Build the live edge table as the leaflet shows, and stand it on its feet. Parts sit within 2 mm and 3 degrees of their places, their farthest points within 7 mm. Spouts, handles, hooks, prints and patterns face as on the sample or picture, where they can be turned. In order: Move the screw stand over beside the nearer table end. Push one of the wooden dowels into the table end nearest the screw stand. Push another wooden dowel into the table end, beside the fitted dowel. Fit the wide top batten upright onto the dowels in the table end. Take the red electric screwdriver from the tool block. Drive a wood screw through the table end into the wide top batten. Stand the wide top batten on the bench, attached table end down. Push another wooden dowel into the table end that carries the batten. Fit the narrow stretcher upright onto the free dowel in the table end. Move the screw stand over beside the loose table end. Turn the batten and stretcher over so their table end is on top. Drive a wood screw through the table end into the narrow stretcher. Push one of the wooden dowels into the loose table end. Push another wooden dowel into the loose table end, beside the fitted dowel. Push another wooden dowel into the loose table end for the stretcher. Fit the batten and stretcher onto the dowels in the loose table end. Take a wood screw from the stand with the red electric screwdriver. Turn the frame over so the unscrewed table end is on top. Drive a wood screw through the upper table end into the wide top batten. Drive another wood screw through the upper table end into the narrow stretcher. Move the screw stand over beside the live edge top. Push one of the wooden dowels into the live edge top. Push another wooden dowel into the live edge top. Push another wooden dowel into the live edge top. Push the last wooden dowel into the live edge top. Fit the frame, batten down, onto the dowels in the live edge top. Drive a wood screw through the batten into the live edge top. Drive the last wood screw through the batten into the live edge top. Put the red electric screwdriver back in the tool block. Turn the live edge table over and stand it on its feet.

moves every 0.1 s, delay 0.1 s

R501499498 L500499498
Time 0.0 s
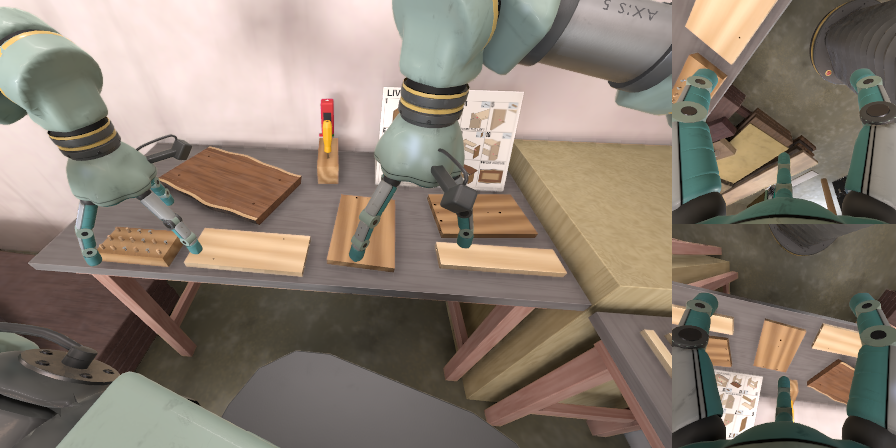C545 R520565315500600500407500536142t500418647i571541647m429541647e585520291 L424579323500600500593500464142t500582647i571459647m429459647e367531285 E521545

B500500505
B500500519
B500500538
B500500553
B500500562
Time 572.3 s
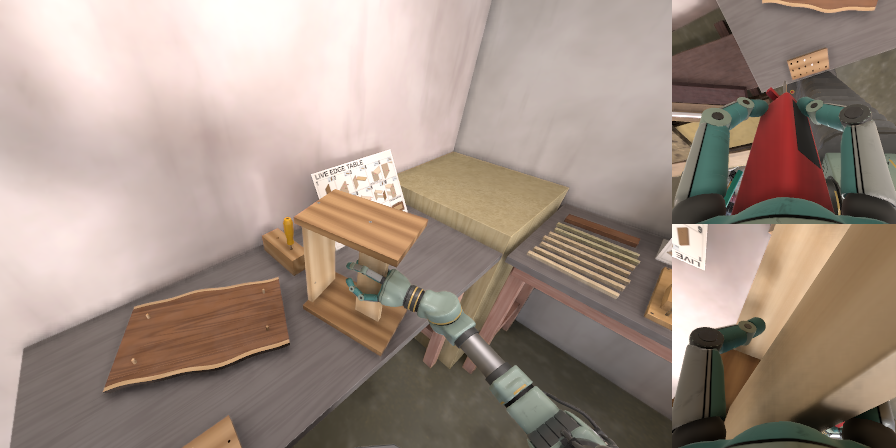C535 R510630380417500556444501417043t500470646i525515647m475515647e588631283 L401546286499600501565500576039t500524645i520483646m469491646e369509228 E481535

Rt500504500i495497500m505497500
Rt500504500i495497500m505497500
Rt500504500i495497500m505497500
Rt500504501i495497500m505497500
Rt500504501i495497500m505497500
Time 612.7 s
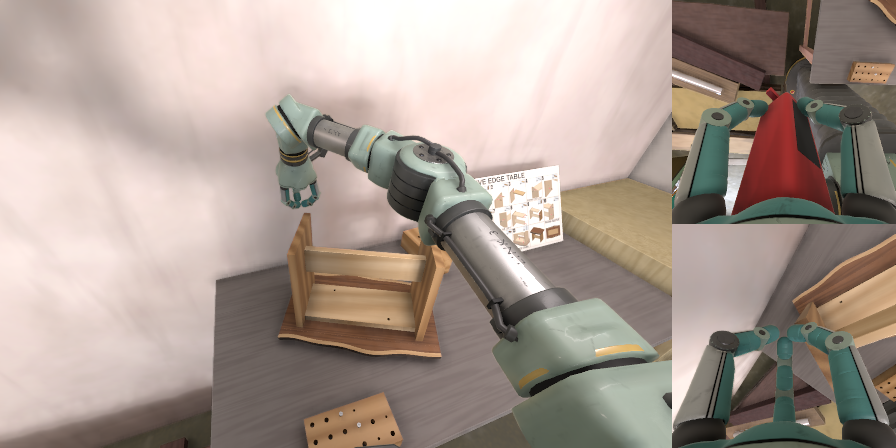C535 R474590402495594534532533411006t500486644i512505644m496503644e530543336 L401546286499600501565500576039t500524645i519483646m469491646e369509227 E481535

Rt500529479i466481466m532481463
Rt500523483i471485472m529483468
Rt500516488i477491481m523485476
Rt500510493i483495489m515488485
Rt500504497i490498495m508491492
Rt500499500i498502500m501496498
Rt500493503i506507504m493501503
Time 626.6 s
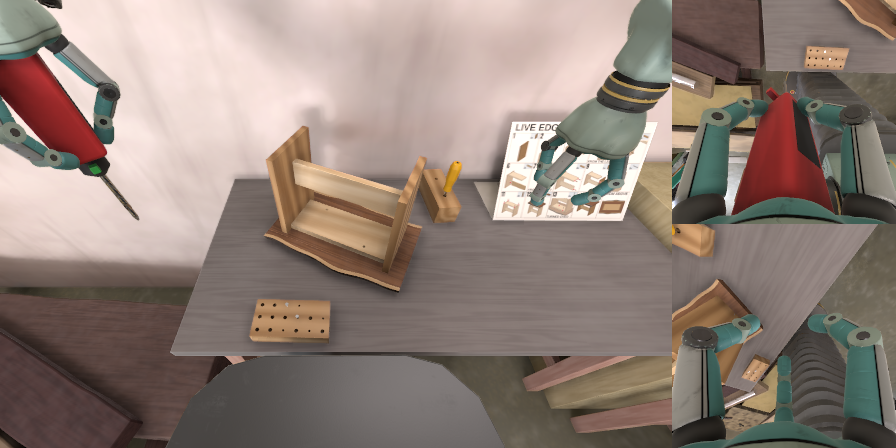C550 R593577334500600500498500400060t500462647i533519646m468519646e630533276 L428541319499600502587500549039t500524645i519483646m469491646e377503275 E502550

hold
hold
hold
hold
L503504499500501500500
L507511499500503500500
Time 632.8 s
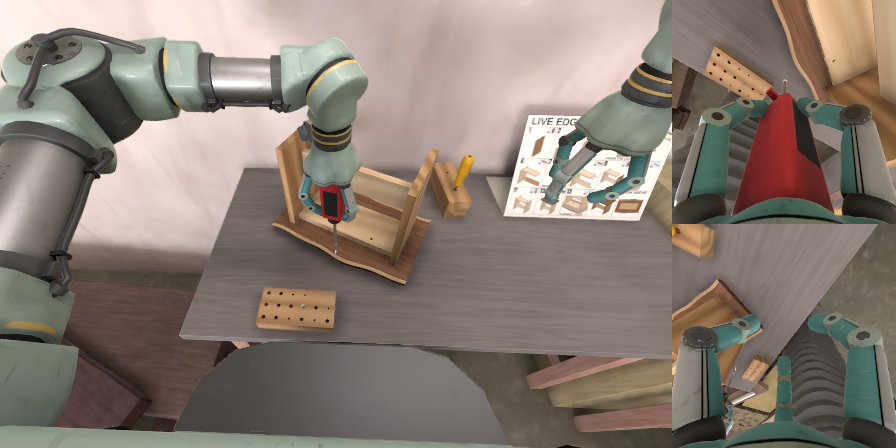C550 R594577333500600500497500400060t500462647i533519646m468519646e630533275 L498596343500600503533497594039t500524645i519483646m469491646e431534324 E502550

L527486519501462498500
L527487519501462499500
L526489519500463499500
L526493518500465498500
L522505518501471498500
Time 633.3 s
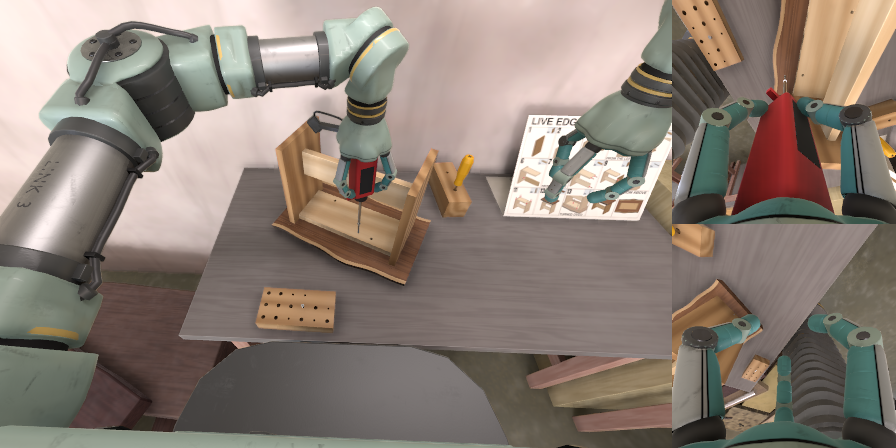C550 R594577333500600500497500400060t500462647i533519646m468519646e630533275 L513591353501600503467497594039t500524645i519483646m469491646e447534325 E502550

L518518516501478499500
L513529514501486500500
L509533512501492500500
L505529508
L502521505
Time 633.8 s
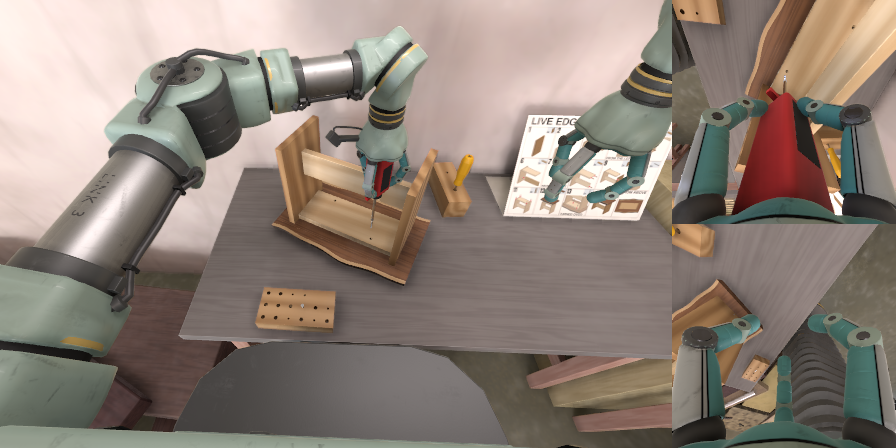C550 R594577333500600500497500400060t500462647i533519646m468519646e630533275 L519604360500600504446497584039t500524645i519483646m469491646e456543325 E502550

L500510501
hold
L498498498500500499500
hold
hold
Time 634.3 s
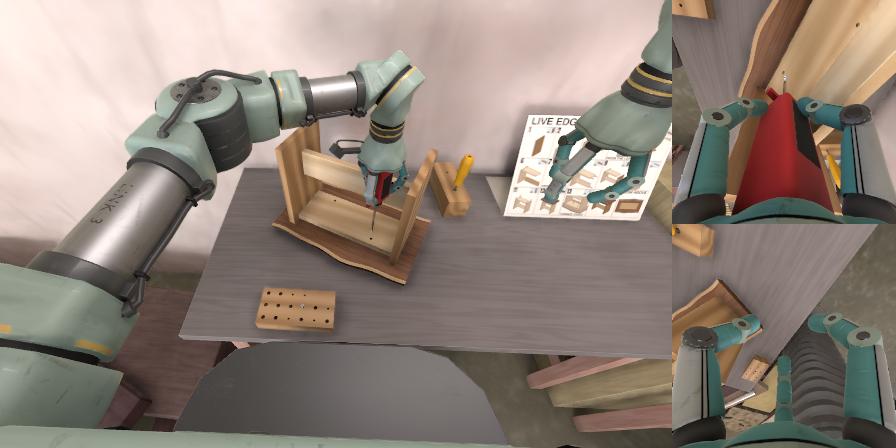C550 R594577333500600500497500400060t500462647i533519646m468519646e630533275 L520607361501600504446497584039t500524645i519483646m469491646e457545325 E502550

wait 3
L498497498
hold
hold
L498500497
L499504497
L499508496
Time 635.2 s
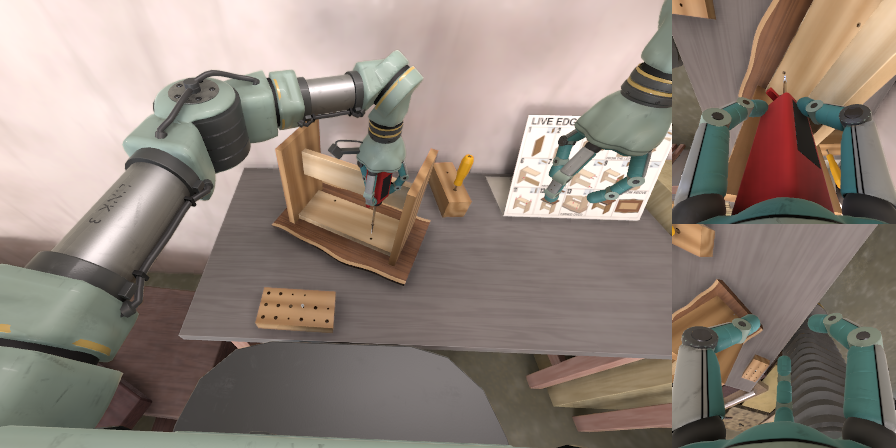C550 R594577333500600500497500400060t500462647i533519646m468519646e630533275 L520608361501600504446497584039t500524645i519483646m469491646e456546325 E502550

L499510496501501500500
L499510496
L498509497
L498506498
L498503499
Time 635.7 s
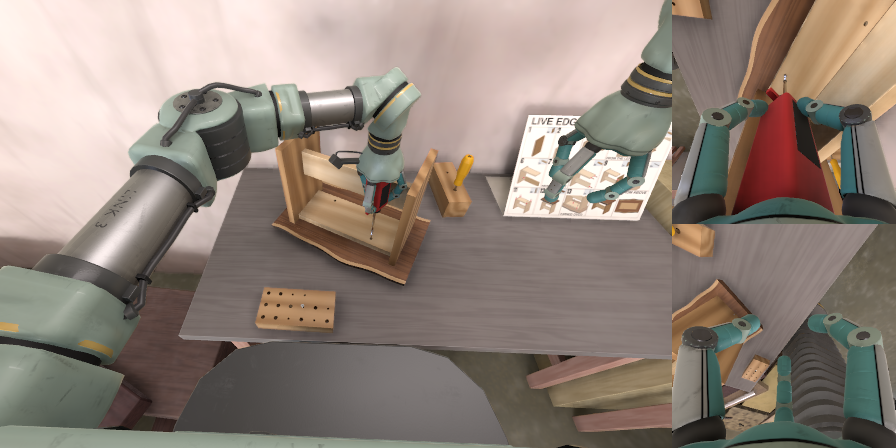C550 R594577333500600500497500400060t500462647i533519646m468519646e630533275 L520613360501600505447497585039t500524645i519483646m469491646e456549325 E502550

hold
L499498498
hold
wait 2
L499499499
L499502499
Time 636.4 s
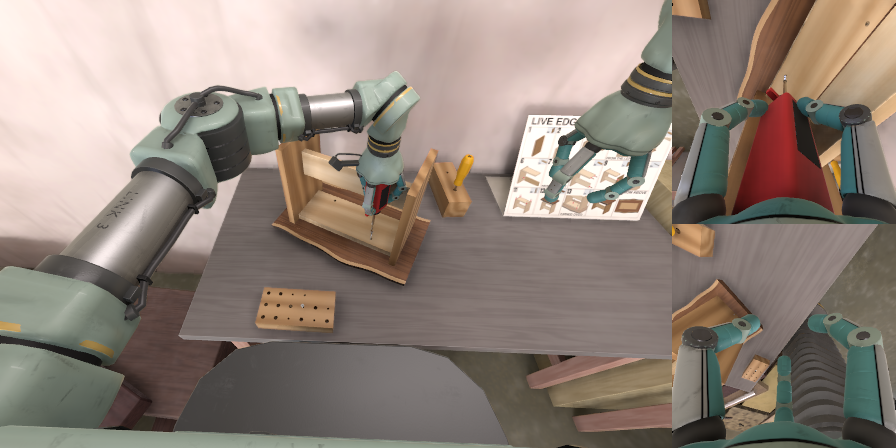C550 R594577333500600500497500400060t500462647i533519646m468519646e630533275 L520614360501600505447497585039t500524645i519483646m469491646e456549325 E502550

L499505499
L499506499
L499506499
L499506499
L499505499
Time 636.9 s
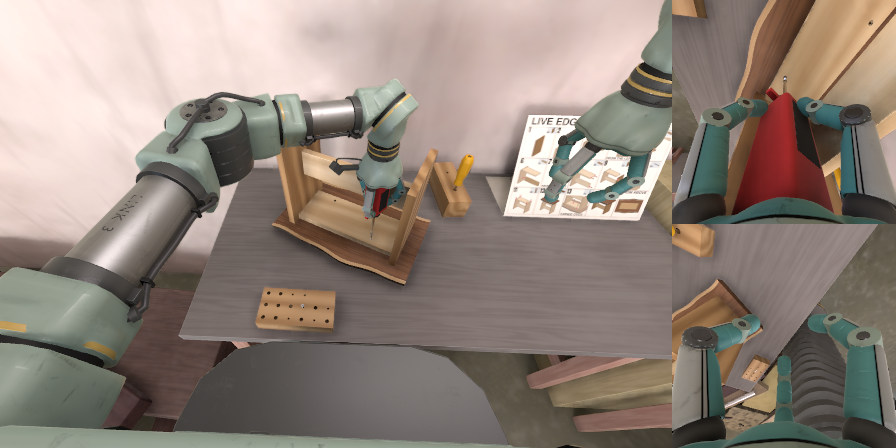C550 R594577333500600500497500400060t500462647i533519646m468519646e630533275 L520617361501600505447497585039t500524645i519483646m469491646e456552325 E502550

L499504498
L499503498
L498503498
L498504498
hold
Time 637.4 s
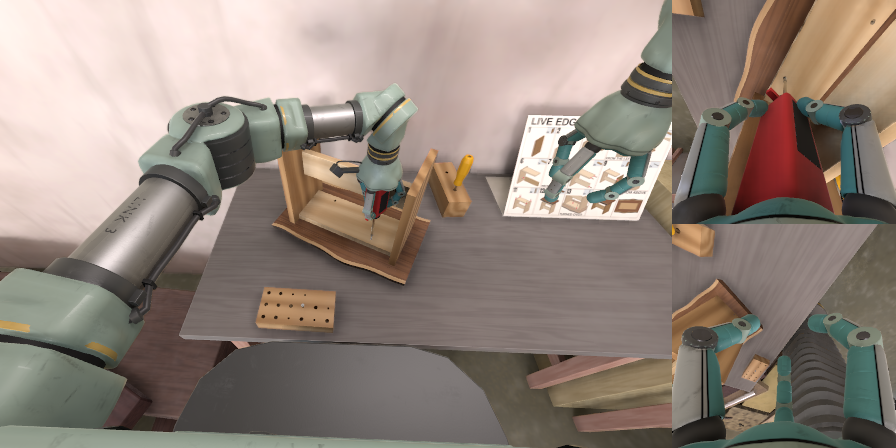C550 R594577333500600500497500400060t500462647i533519646m468519646e630533275 L520618361501600505447496585039t500524645i519483645m469491646e457553326 E502550

L498505499t499468480i463524469m548521466
hold
L498505498
L498506498
hold
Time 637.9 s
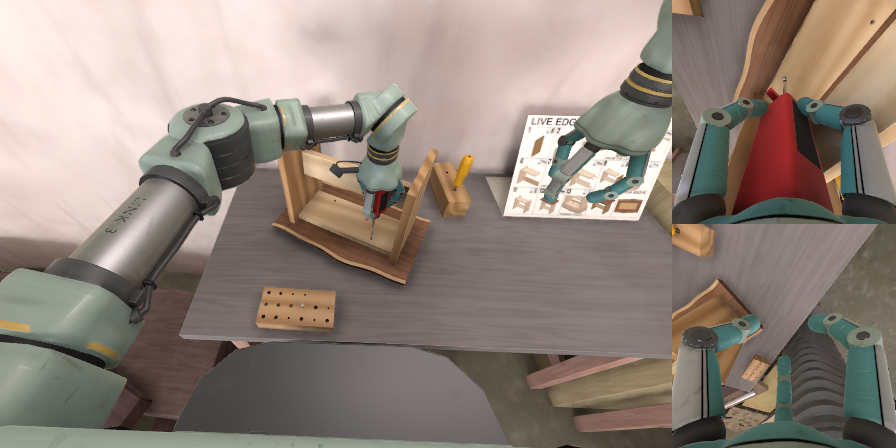C550 R594577333500600500497500400060t500462647i533519646m468519646e630533275 L520618361501600505447496585039t500524645i519483645m469491646e457553326 E502550

L498506498
L498507498
hold
L498507498
hold
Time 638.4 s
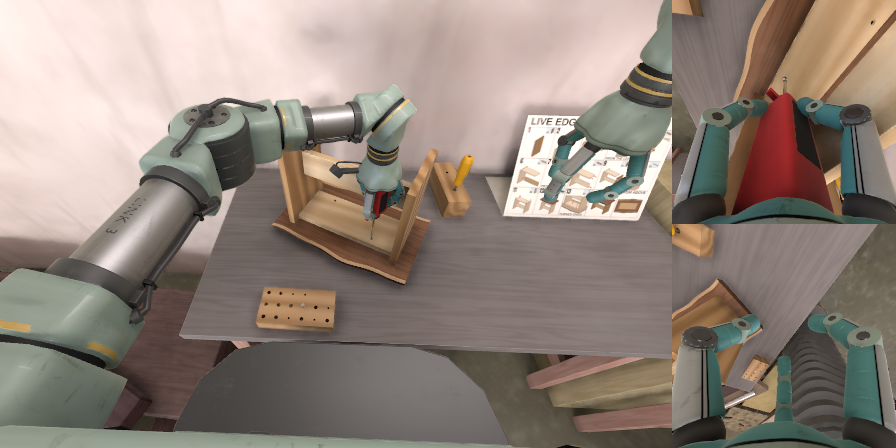C550 R594577333500600500497500400060t500462647i533519646m468519646e630533276 L520619362501600505447496584039t500524645i519483645m469491646e457553326 E502550

hold
hold
hold
L499507498
L499509498
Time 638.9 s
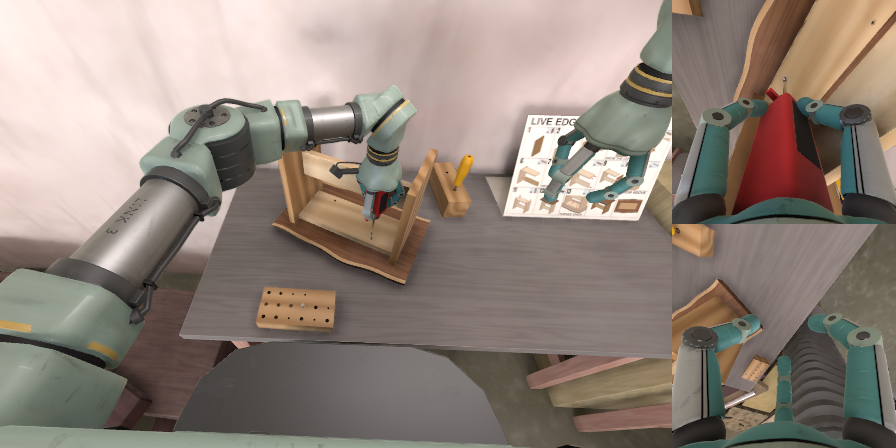C550 R594577333500600500497500400060t500462647i533519646m468519646e630533275 L520619361501600505446496584039t500524645i519483645m469491646e457553326 E502550

L498511498
L498513498
L498514498t500468481i463528467m547518468
L498515499
L498515499
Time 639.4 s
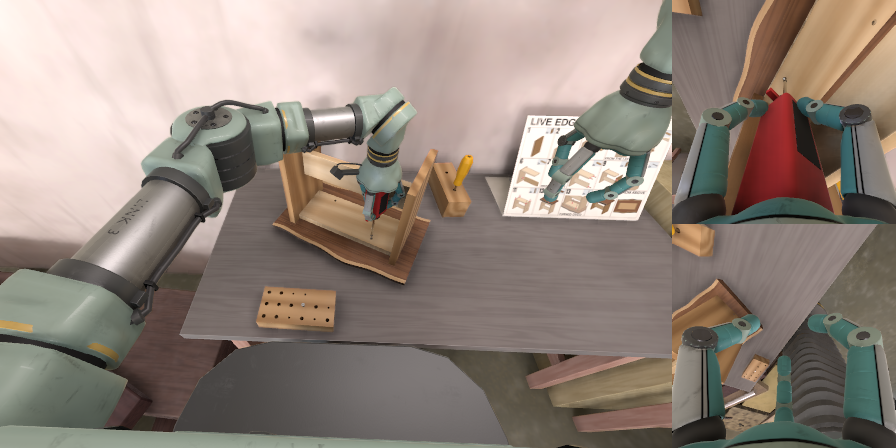C550 R594577334500600500497500400060t500462647i533519646m468519646e630534276 L520620362501600506446496584039t500524645i520483645m469491646e457554326 E502550

hold
hold
L498515499
hold
hold
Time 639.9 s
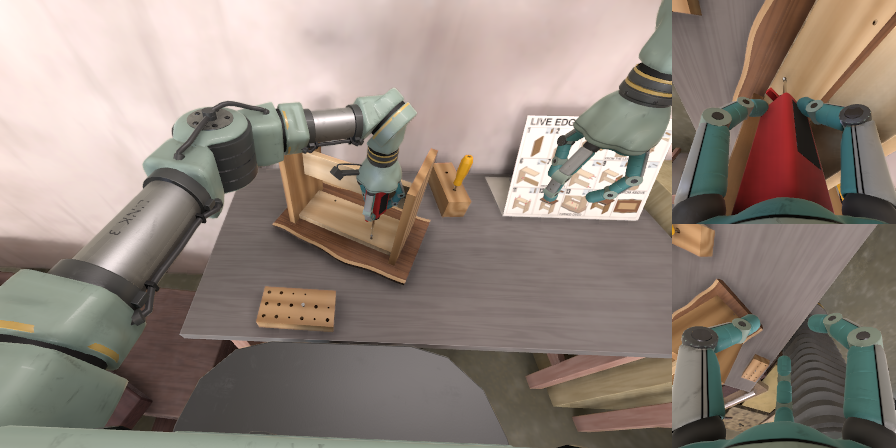C550 R594577334500600500497500400060t500462647i533519646m468519646e630534276 L520620362501600505446496584039t500524645i520483645m469490645e458554326 E502550

L498515498
hold
hold
hold
L498514498
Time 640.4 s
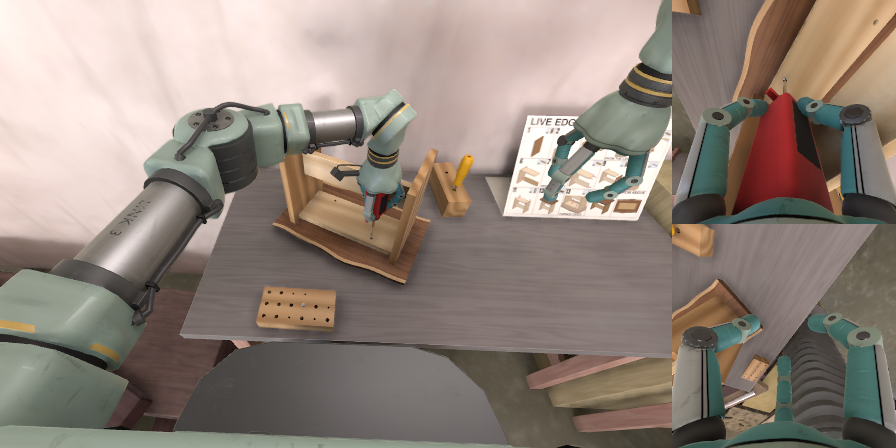C550 R594577334500600500497500400060t500462647i533519646m468519646e630534276 L521620362501600506446496584039t500524645i520483645m469491645e458554326 E502550

L498514498
L498514499
L498514499
L498514498
L498514498
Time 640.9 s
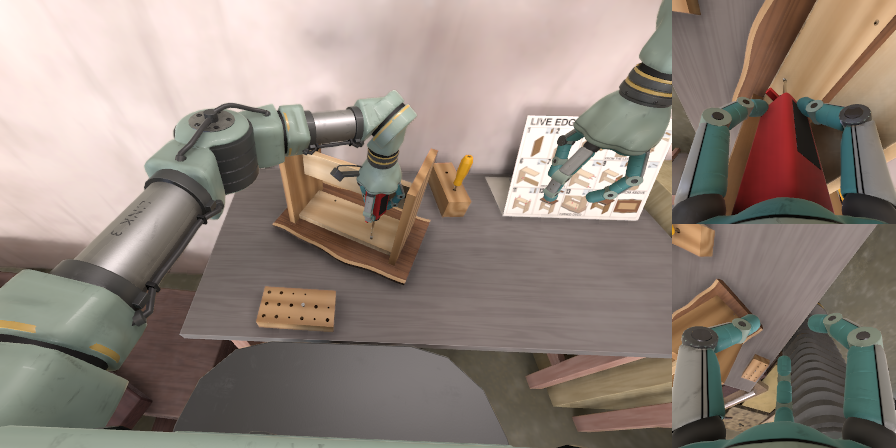C550 R594577334500600500497500400060t500462647i533519646m468519646e630534276 L521621362501600506446496584039t500524645i520483645m469491645e458555326 E502550

hold
L498514499
hold
L498514498
hold
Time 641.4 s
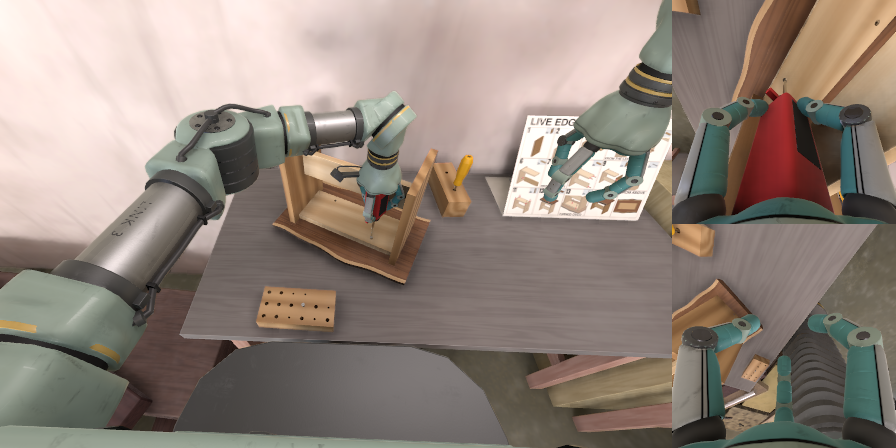C550 R594577334500600500497500400060t500462647i533519646m468519646e630534276 L521621362501600505446496584039t500524645i520483645m469491645e458555326 E502550

hold
hold
hold
hold
hold
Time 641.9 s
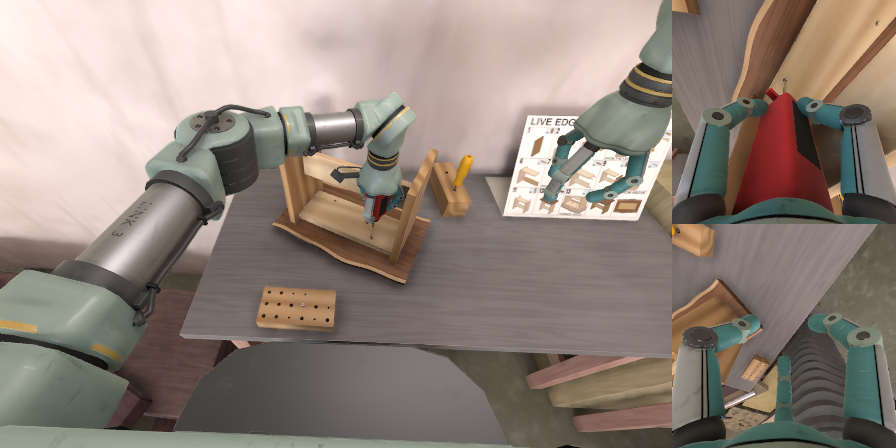C550 R594577334500600500497500400060t500462647i533519646m468519646e630534276 L521622362501600505446496584039t500524645i520483645m469491645e458555326 E502550

hold
L498512498
hold
L497512498
L497513499
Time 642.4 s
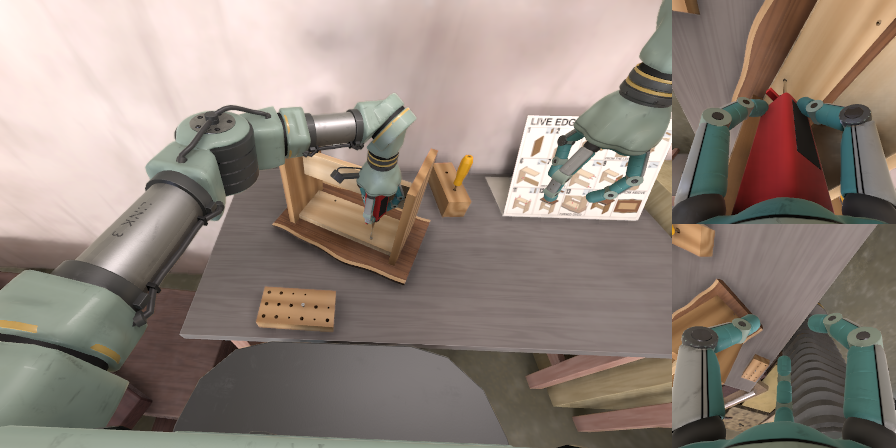C550 R594577334500600500497500400060t500462647i533519646m468519646e630533276 L520622362501600506446496584039t500524645i519483645m469491645e458555326 E502550

hold
hold
L498513498
hold
L498513498
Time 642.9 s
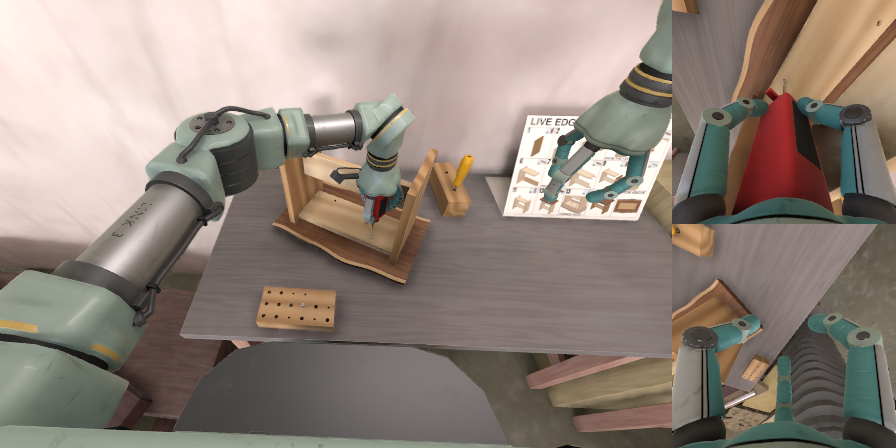C550 R594577334500600500497500400060t500462647i533519646m468519646e630534276 L520622362501600505446496584039t500524645i519483645m469491645e458556326 E502550

hold
L498513498
hold
L498513498
hold
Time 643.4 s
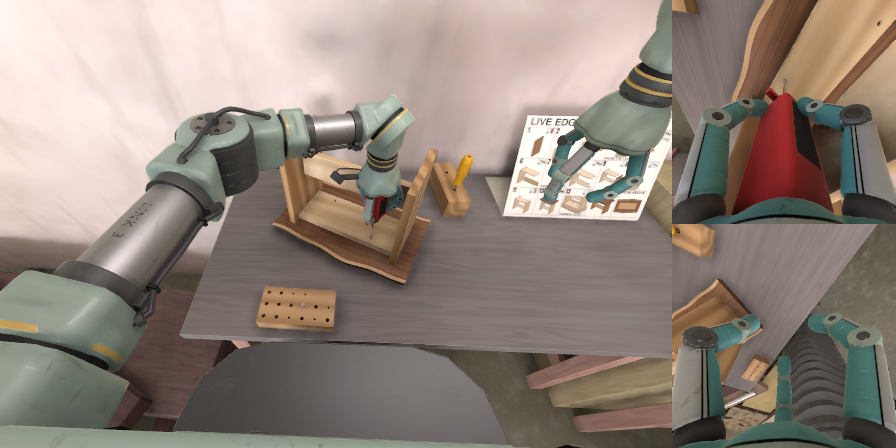C550 R594577334500600500497500400060t500462647i533519646m468519646e630534276 L520623362501600505446496584039t500524645i519483645m469491645e458556326 E502550

L498514499
hold
hold
L498514498
hold
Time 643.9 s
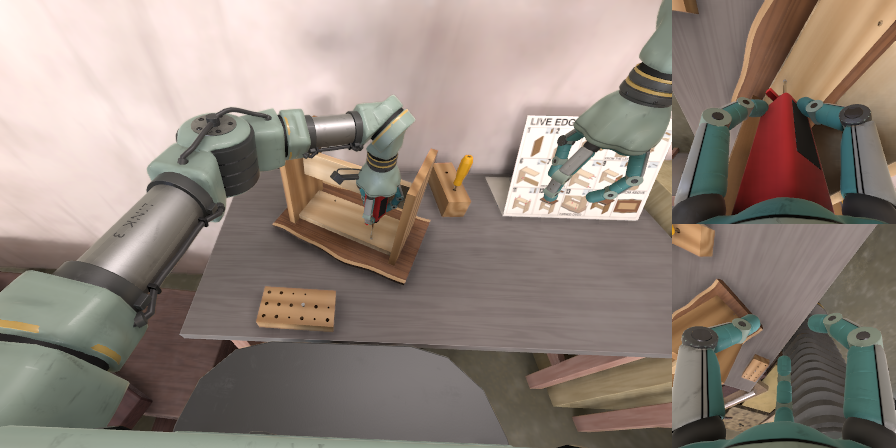C550 R594577334500600500497500400060t500462647i533519646m468519646e630534276 L520623362501600505445496584039t500524645i519483645m469491645e458556326 E502550

L498514498
hold
L498514498
hold
hold
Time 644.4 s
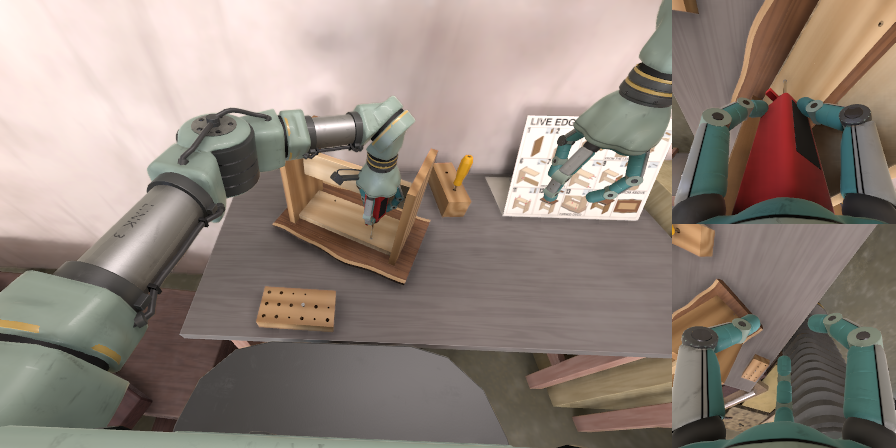C550 R594577334500600500497500400060t500462647i533519646m468519646e630534276 L520623362501600505445496583039t500524645i519483645m469491645e458556326 E502550

hold
L498512499
L498509498
L498505498
L498500498
L498495498
L498491498
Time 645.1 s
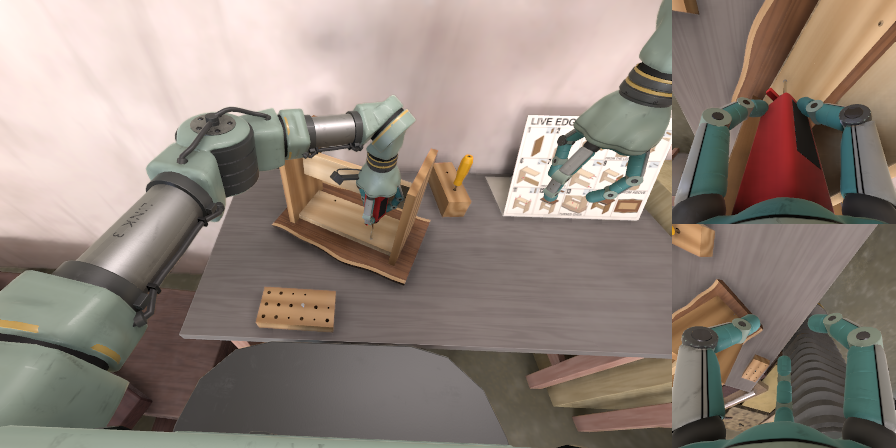C550 R594577333500600500497500400060t500462647i533519646m468519646e630533275 L520623361501600505446496584039t500524645i520483645m469491646e457555325 E502550

L498488497
L498488497
hold
hold
Li462526467m546520468
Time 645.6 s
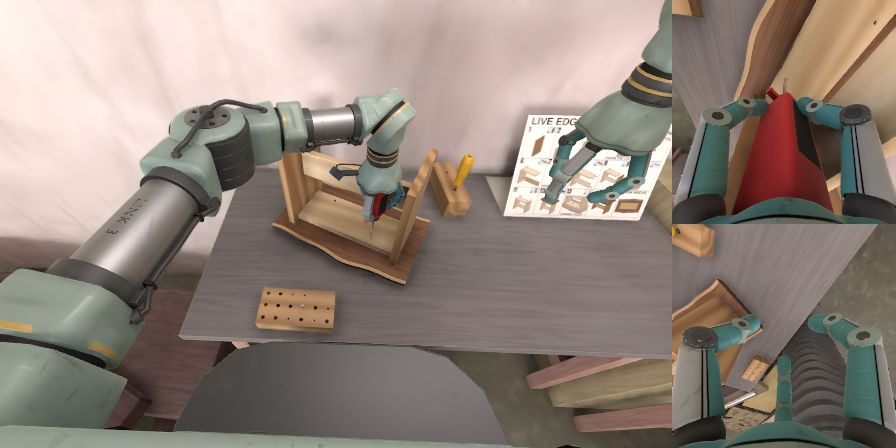C550 R594577333500600500497500400060t500462647i533519646m468519646e630533275 L520620361501600505447496585039t500524645i520483646m469490646e457553325 E502550

hold
hold
L499495498
L498490498
L498481497
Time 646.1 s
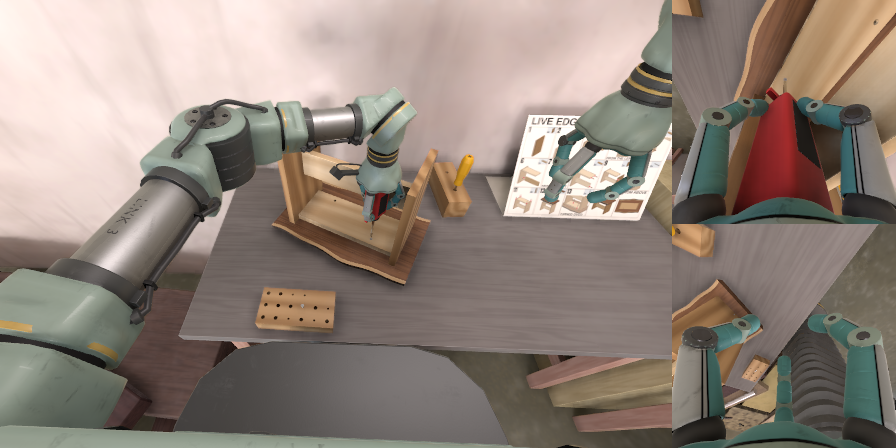C550 R594577333500600500497500400060t500462647i533519646m468519646e630533274 L520619361501600505447497585039t500524645i520483646m469490646e457553325 E502550

L497472496
L496459494
L494450491
L490447485500503500500e488472499
L485453479499507500500e483474499
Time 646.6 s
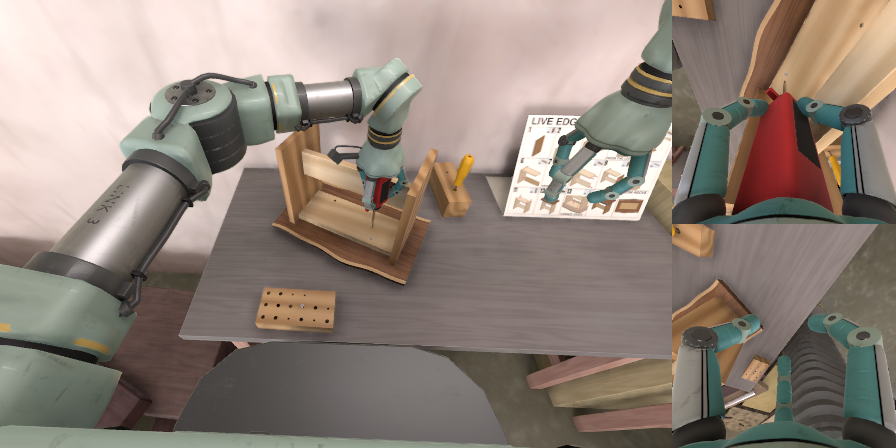C550 R594577333500600500497500400060t500462647i533519646m468519646e630533274 L518601358501600505448496585039t500524645i520483646m469490646e453541325 E502550

L477469473499514501500
L469486467499520501500
L462507462499527501500
L457521458499531501500i461525467m546521468
L455529455499534502500
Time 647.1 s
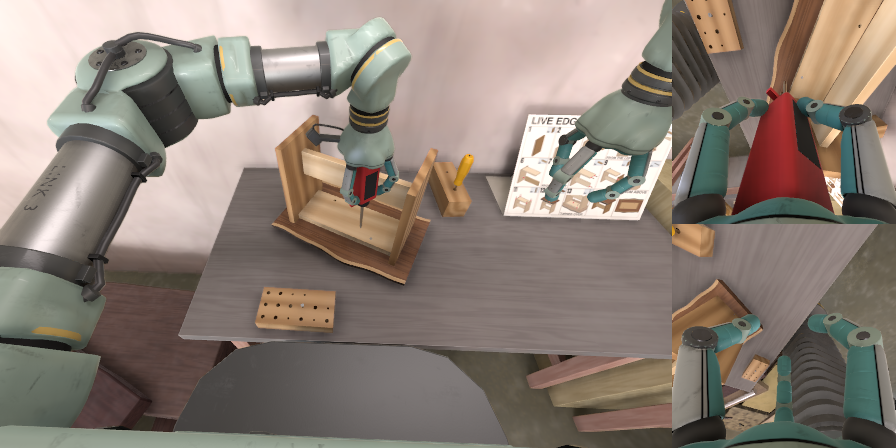C550 R594577333500600500497500400060t500462647i533519646m468519646e630533275 L506596345501600504474497597039t500524645i520483646m469490646e435537325 E502550

L454530454499535502500
L455530453498536502500
L455530454498535502500
L460527459498532502500
L465523465499527501500
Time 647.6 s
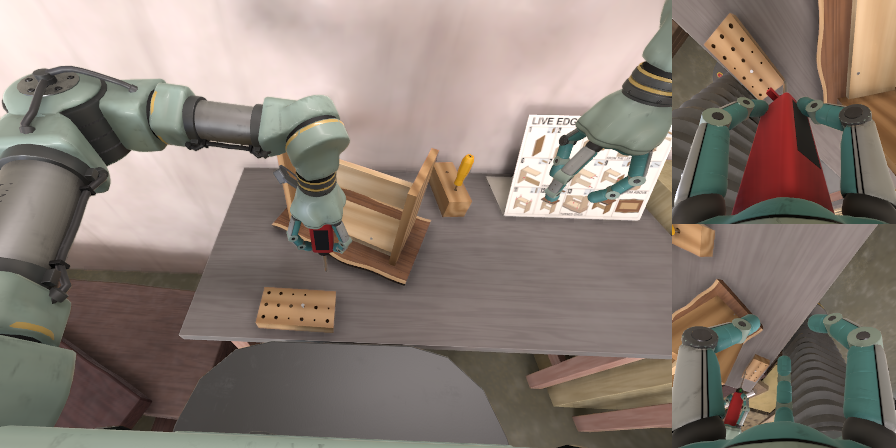C550 R594577333500600500497500400060t500462647i533519646m468519646e630533275 L484612323500600502535498594039t500524645i519483646m469491646e415544322 E502550

L474516474499520501500
L482510481499514501500
L491505490
L495501495
hold
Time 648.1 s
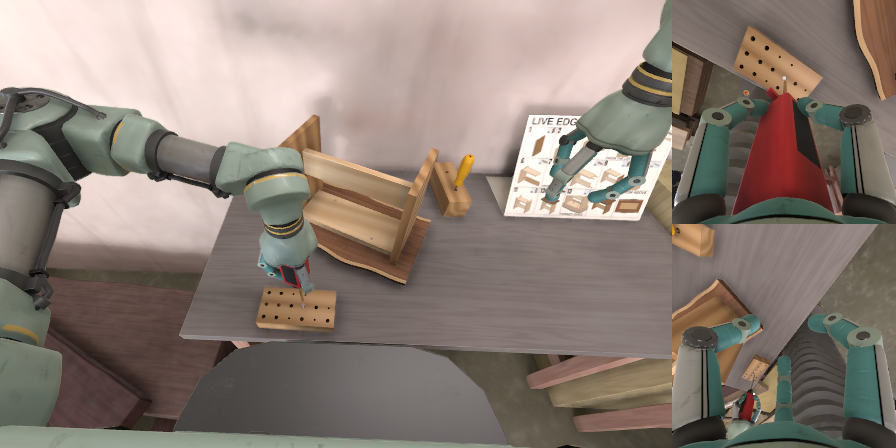C550 R594577333500600500497500400060t500462647i533519646m468519646e630533275 L477618315499600501553500585039t500524645i519483646m469491646e409546320 E502550

hold
hold
L499500499
L500502499
L500506499
L500507499
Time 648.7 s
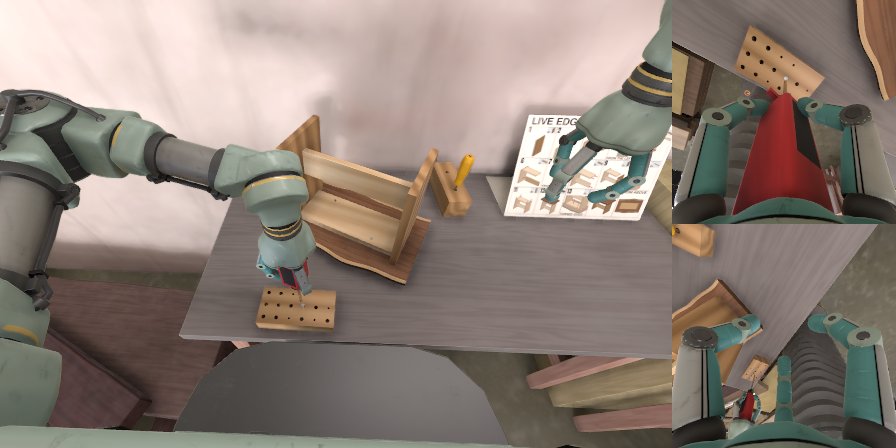C550 R594577333500600500497500400060t500462647i533519646m468519646e630533275 L477619315499600501553500585039t500524645i519483645m469491646e409547320 E502550

L499507499
L499505499
L499505498
L499504498
L499503498
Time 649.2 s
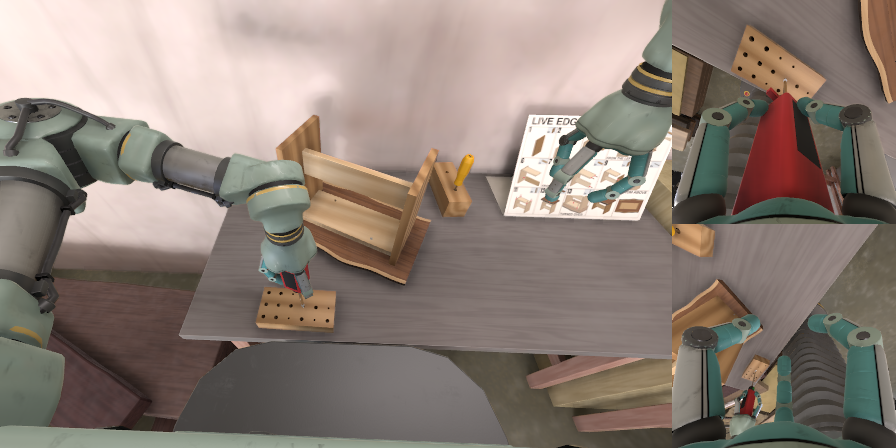C550 R594577333500600500497500400060t500462647i533519646m468519646e630533275 L477622315499600501553500585039t500524645i519483645m469491646e409549320 E502550

L499502499
hold
hold
L499498499
L499494499
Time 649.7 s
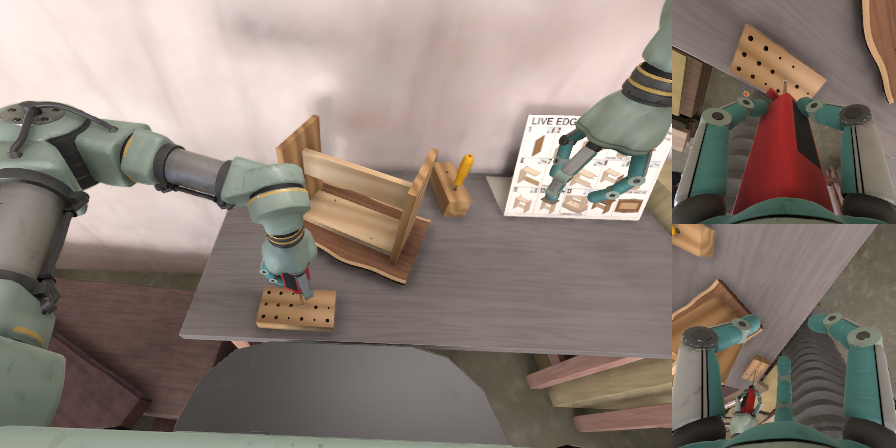C550 R594577333500600500497500400060t500462647i533519646m468519646e630533275 L477623315499600501553500585039t500524645i519483645m469491646e409549320 E502550

L499490499
L499487499
L499484498
L499482498
L499478498
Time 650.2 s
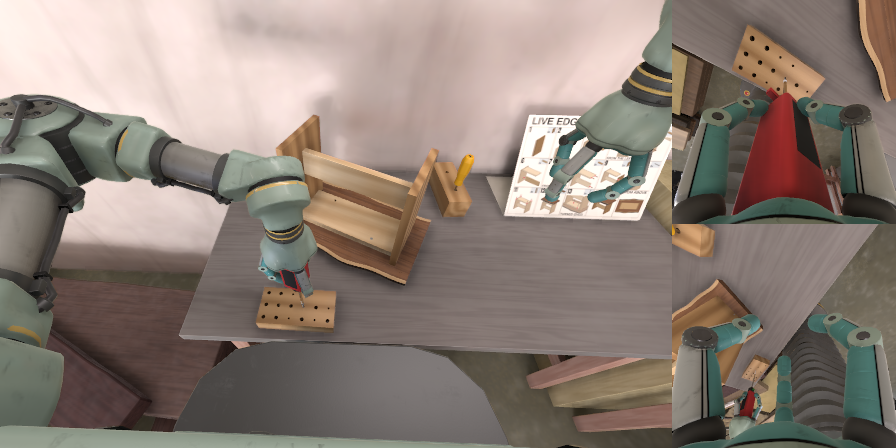C550 R594577333500600500497500400060t500462647i533519646m468519646e630533275 L477618315499600501553500585039t500524645i519483645m469491646e409546320 E502550

L498477499
L498477499
L499479499
L499483499
L499487499
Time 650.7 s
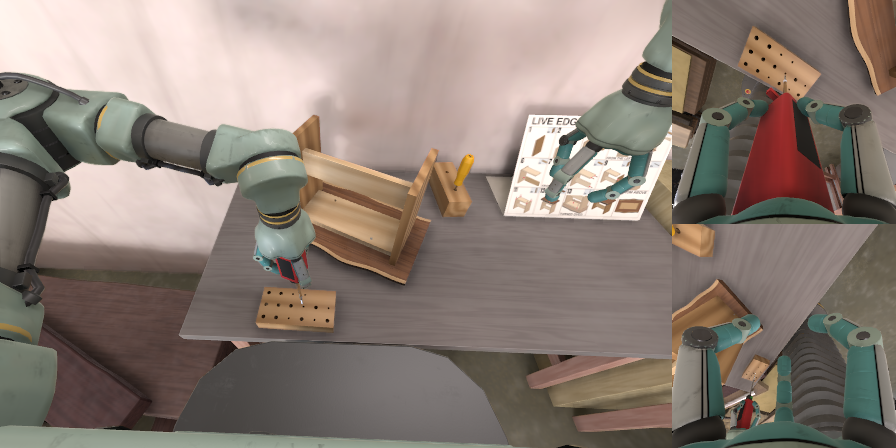C550 R594577333500600500497500400060t500462647i533519646m468519646e630533275 L477609315499600501553500585039t500524645i519483645m469491646e408540319 E502550

L499491499
hold
hold
Li461525467m545521468
hold
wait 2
